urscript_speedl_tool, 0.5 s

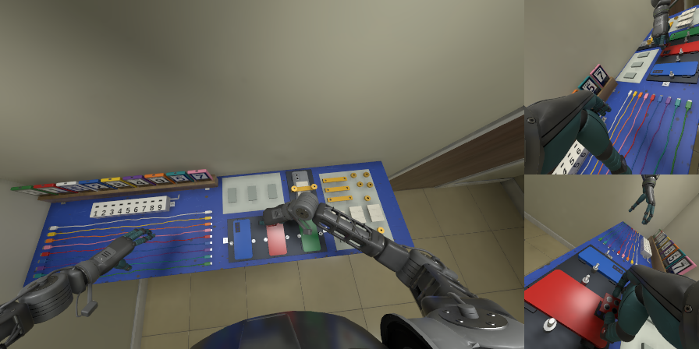R 42 777 84, -1 100 -1, -99 -1 -12, 18, tips 17 24 107, 17 69 108, 6 45 65, -10 41 57. L -423 662 -27, 0 100 0, -44 0 -90, 96, tips 15 12 123, 21 -106 124, 4 -106 125, -13 -107 122. Base. Head -9 69. Camera 817, 0 93 36, 100 0 0

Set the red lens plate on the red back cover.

speedl(in_tool([-0.001, 0.002, 0.022, 0.00, 0.00, 0.00]), a=5) # right
rq_move(247) # right
set_thumb([0.002, 0.000, 0.001]) # right
set_index([0.000, 0.000, 0.000]) # right
set_middle([0.000, 0.000, 0.000]) # right
set_ring([0.000, 0.002, -0.001]) # right
speedl(in_tool([0.000, 0.000, 0.000, 0.00, 0.00, 0.00]), a=5) # left
rq_move(0) # left
set_thumb([0.000, 0.000, 0.000]) # left
set_index([0.000, 0.000, 0.000]) # left
set_middle([0.000, 0.000, 0.000]) # left
set_ring([0.000, 0.000, 0.000]) # left
set_base([0.000, 0.000, 0.000])
set_head([0.00, 0.00])
